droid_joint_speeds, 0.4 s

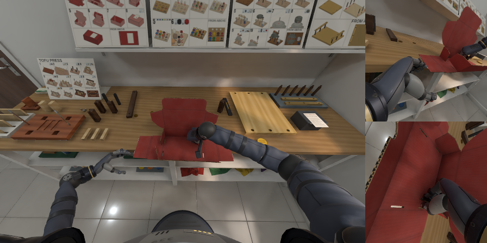R joints 46 29 -68 101 34 -72 -9, 516 -87 859, 22 -42 -88, 43 85 -30, 0, tips 14 35 124, 21 48 125, 3 47 122, -12 45 119, -26 50 108. L joints -13 21 23 85 102 -72 -33, 402 300 842, 6 -87 -48, -97 6 -23, 81, tips 15 1 124, 21 -94 125, 4 -95 125, -12 -95 121, -28 -96 107. Torso joints 761. Base. Head 0 48. Camera 126 1 1471, 67 0 -74, 0 -100 0

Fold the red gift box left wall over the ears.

[0.00, 0.00, 0.00, 0.00, 0.00, 0.00, 0.00, 1.00, 0.000, 0.000, 0.000, 0.000, 0.000, 0.000, 0.000, 0.000, 0.000, 0.000, 0.000, 0.000, 0.000, 0.000, 0.000, 0.28, -0.05, -0.01, -0.78, 0.28, -0.32, -0.42, 0.16, 0.000, 0.000, 0.000, 0.000, 0.000, 0.000, 0.000, 0.000, 0.000, 0.000, 0.000, 0.000, 0.000, 0.000, 0.000, 0.000, 0.000, 0.000, 0.000, 0.00, 0.00]
